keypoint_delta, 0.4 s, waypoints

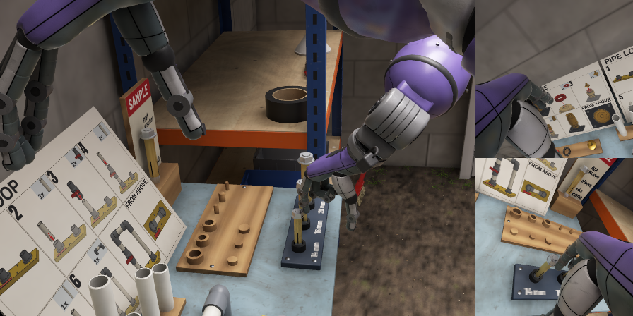R 118 507 761, 0 100 0, -76 0 65, 50, tips 15 2 124, 14 91 125, 6 43 74, -10 40 66. L -102 148 345, 0 100 0, 100 0 8, 96, tips 15 12 123, 21 -106 124, 4 -106 125, -13 -107 122. Base. Camera 597, -3 45 89, 100 7 0

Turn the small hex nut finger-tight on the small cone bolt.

R496500488504500497496500503t501500500i501500500m500500500r500500500 L500500500499500500499500500 B500500500
